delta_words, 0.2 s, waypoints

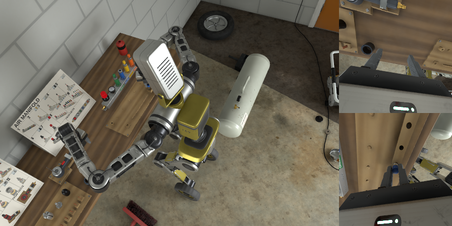R -294 1364 1002, 0 100 0, 100 0 4, 16. L -606 1277 557, 0 100 0, 46 0 89, 70. Base. Camera 2234, -10 86 50, 99 12 0

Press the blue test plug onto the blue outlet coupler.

R left 21 up 32 away 11 cw 1 close 16 L up 1 away 1 tipaway 0 B500500500
